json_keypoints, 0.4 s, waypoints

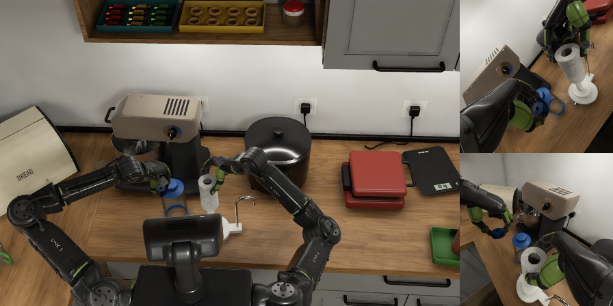R 502 21 272, -24 44 -87, 87 48 1, 51, tips 15 14 124, 24 79 125, 6 80 125, -10 43 56, -22 42 51. L 480 173 266, 0 0 -100, -93 37 0, 24, tips 15 -26 124, 24 -65 125, 6 -66 126, -10 -43 56, -22 -42 51. Camera -603 -194 1637, 67 9 -74, 8 -100 -4
{"right": {"points": [530.4, -32.4, 375.5, 471.1, 3.5, 271.4, 532.8, 37.7, 271.9], "thumb": [14.6, 13.8, 124.4], "index": [23.9, 79.2, 125.5], "middle": [5.8, 79.6, 125.3], "ring": [-10.1, 42.7, 55.6], "little": [-22.0, 41.5, 50.6]}, "left": {"points": [480.6, 173.3, 385.7, 459.8, 181.1, 265.7, 500.9, 164.8, 265.7], "thumb": [15.2, -26.4, 124.2], "index": [23.7, -65.0, 124.9], "middle": [6.2, -66.2, 125.9], "ring": [-10.3, -43.2, 56.0], "little": [-21.9, -41.8, 51.0]}}

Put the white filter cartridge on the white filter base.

{"right": {"points": [530.3, -32.0, 335.9, 477.5, 7.6, 231.9, 526.0, 34.5, 232.3], "thumb": [16.9, 44.8, 117.4], "index": [22.4, 62.3, 122.5], "middle": [5.5, 65.1, 121.2], "ring": [-10.6, 42.2, 55.8], "little": [-21.4, 41.1, 51.4]}, "left": {"points": [480.7, 173.7, 385.7, 466.8, 178.7, 265.7, 494.1, 167.9, 265.7], "thumb": [16.2, -40.1, 121.2], "index": [22.2, -57.1, 122.9], "middle": [6.2, -61.1, 124.8], "ring": [-10.4, -43.5, 55.8], "little": [-21.5, -41.7, 51.0]}}
